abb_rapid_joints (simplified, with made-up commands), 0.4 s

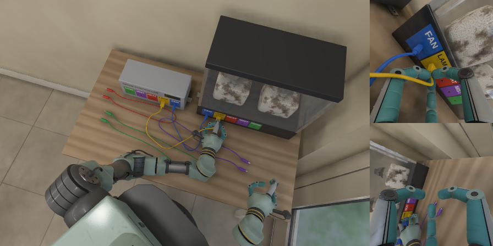R joints 23 38 -53 128 14 -83 -98, 513 -149 129, 87 14 -46, -46 -7 -89, 28, tips 0 -22 132, 20 11 132, -19 11 133. L joints 21 11 -52 81 -30 -90 -62, 589 173 41, 87 46 -18, 15 10 98, 4, tips 0 10 133, 8 -6 132, -8 -5 133. Torso joints 434. Base. Camera 161 -9 1101, 28 24 -93, 72 -69 4
T_ROB_R: MoveAbsJ [22.6,37.6,-53.1,127.6,14.2,-82.5,-97.7], v10, fine, tool0;
T_ROB_R: g_MoveTo 28.2;
T_ROB_R: Set_thumb [0.0,-21.9,132.3];
T_ROB_R: Set_index [19.6,11.3,132.3];
T_ROB_R: Set_middle [-18.6,11.4,132.5];
T_ROB_L: MoveAbsJ [21.1,10.6,-51.7,81.2,-30.4,-89.6,-62.3], v10, fine, tool0;
T_ROB_L: g_MoveTo 3.6;
T_ROB_L: Set_thumb [0.0,9.8,133.1];
T_ROB_L: Set_index [8.1,-5.8,132.5];
T_ROB_L: Set_middle [-8.3,-4.9,132.6];
Set_torso [434.2];
Set_base [0.0,0.0,0.0];

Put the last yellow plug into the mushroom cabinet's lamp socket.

T_ROB_R: MoveAbsJ [22.9,37.4,-53.2,127.2,14.3,-82.5,-97.8], v10, fine, tool0;
T_ROB_R: Set_thumb [0.0,-21.8,132.3];
T_ROB_R: Set_index [19.4,11.3,132.3];
T_ROB_R: Set_middle [-18.7,12.0,131.9];
T_ROB_L: MoveAbsJ [22.2,11.2,-51.2,80.5,-29.6,-88.6,-62.8], v20, fine, tool0;
T_ROB_L: g_MoveTo 4.2;
T_ROB_L: Set_thumb [0.0,-5.8,120.9];
T_ROB_L: Set_index [-10.9,5.9,115.5];
T_ROB_L: Set_middle [11.0,6.6,115.5];
Set_base [-0.1,-0.1,0.0];
